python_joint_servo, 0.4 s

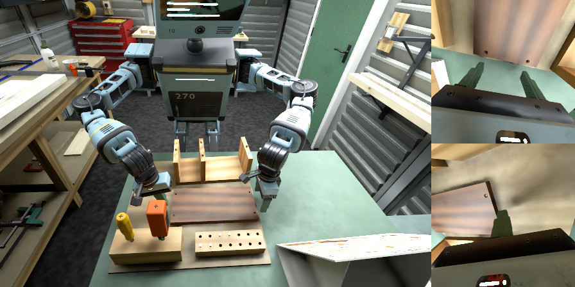R joints 110 25 -90 72 -85 73 45, 608 -109 847, 0 27 -96, 0 -96 -27, 0. L joints 123 32 -110 74 -81 74 -50, 608 234 851, 0 0 -100, -100 1 0, 80. Torso joints 392. Base. Camera 1045 13 1461, -78 8 -63, 7 100 4
right.servo_j([1.923, 0.440, -1.575, 1.251, -1.477, 1.280, 0.779])
right.gripper.move(0.000)
left.servo_j([2.140, 0.558, -1.919, 1.297, -1.414, 1.299, -0.873])
left.gripper.move(0.080)
torso.move(0.392)
base.move(0.000, 0.000, 0.000)

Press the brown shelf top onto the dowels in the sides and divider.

right.servo_j([1.890, 0.417, -1.586, 1.231, -1.496, 1.248, 0.779])
left.servo_j([2.097, 0.550, -1.928, 1.297, -1.440, 1.258, -0.850])
